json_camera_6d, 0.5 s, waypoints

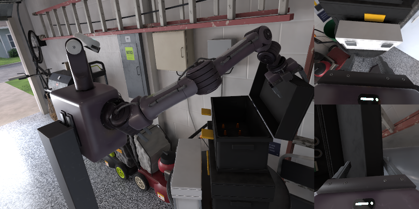R 564 -72 855, 69 60 40, 73 -56 -40, 97. L -54 189 1215, 72 68 13, -22 41 -89, 68. Camera 1749, -12 -91 -38
{"right": {"position": [0.564, -0.072, 0.855], "rotation": [0.017, -0.570, 0.821, 0.725, -0.558, -0.403], "gripper": 0.097}, "left": {"position": [-0.054, 0.189, 1.215], "rotation": [0.661, -0.606, -0.443, -0.223, 0.406, -0.886], "gripper": 0.068}}

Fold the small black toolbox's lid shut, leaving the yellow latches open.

{"right": {"position": [0.456, -0.085, 0.871], "rotation": [-0.026, -0.564, 0.825, 0.641, -0.643, -0.419], "gripper": 0.096}, "left": {"position": [-0.057, 0.189, 1.213], "rotation": [0.660, -0.606, -0.444, -0.223, 0.406, -0.886], "gripper": 0.068}}
